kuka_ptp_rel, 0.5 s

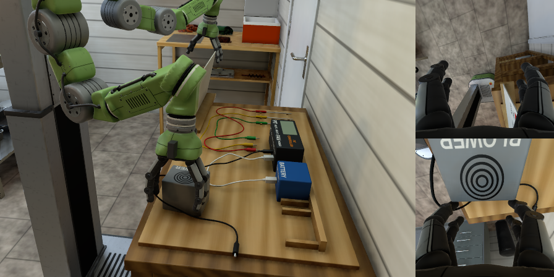R joints 23 -8 19 106 107 150 99, 379 -372 84, -3 -18 -98, 99 -15 0, 91, tips 18 -56 150, 18 52 151, -18 51 151, -18 -52 151. L joints 57 -4 70 44 118 136 -127, 298 612 168, -14 13 -98, 95 -25 -17, 126, tips 18 74 147, 18 -74 147, -18 -74 147, -18 74 147. Torso joints 826. Base. Camera 515 -992 535, -10 89 -44, 99 13 3

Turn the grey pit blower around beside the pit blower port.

R: PTP_REL {A1 -0.56, A2 -9.70, A3 23.58, A4 -11.81, A5 -5.89, A6 12.64, A7 -8.58}
R: GRIP(119.7)
R: SET_thumb({thumb_x 0.4, thumb_y -25.0, thumb_z -4.7})
R: SET_index({index_x 0.0, index_y 37.0, index_z -5.1})
R: SET_middle({middle_x 0.0, middle_y 34.8, middle_z -4.1})
R: SET_ring({ring_x 0.0, ring_y -34.3, ring_z -4.1})
